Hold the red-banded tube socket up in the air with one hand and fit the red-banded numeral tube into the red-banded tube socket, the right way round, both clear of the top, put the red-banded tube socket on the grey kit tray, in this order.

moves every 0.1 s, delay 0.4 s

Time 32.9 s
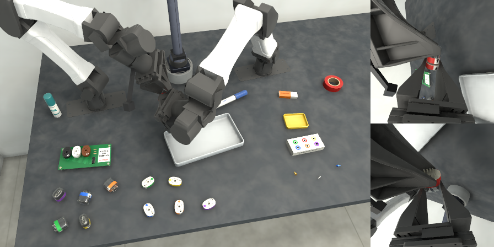C555 R490673402562576518422559519030 L485668397424548544550586493023

hold
R502498499499500499500 L500499500501500500500
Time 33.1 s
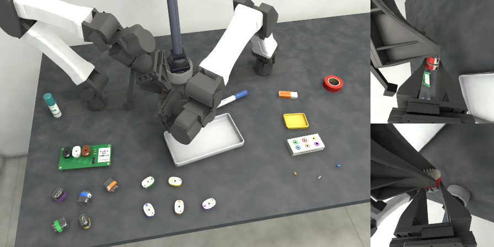C555 R490673402562576517422559519030 L485668396424548544551586493023

R502498496497502499500 L500499498505498499500
R502496493495504498500 L501499496510495497500
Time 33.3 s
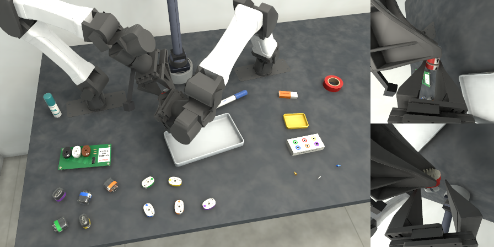C555 R490673402562576517422559519050 L485668396424548544550586493023

R501495490492506498500 L501499493516491494500
R500494487491508498500 L502498490520488492500
R498494485490510499500 L501498488523486491500
